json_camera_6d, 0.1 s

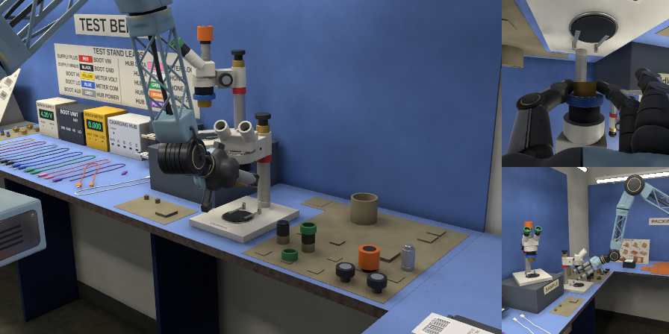R -31 34 1529, 42 20 88, -88 -14 45, 35, tips 0 -31 175, 30 95 176, 0 28 178, -30 94 177. Base. Camera 599, -2 -96 -29
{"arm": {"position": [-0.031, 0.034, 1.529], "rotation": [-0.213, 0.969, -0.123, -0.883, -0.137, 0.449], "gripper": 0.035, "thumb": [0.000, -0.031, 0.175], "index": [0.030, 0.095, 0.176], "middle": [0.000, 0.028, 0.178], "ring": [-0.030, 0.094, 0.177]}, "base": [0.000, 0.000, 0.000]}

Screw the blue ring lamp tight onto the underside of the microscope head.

{"arm": {"position": [-0.031, 0.034, 1.528], "rotation": [-0.191, 0.972, -0.135, -0.911, -0.125, 0.392], "gripper": 0.021, "thumb": [0.000, -0.016, 0.171], "index": [0.030, 0.095, 0.176], "middle": [0.000, 0.003, 0.169], "ring": [-0.030, 0.094, 0.177]}, "base": [0.000, 0.000, 0.000]}
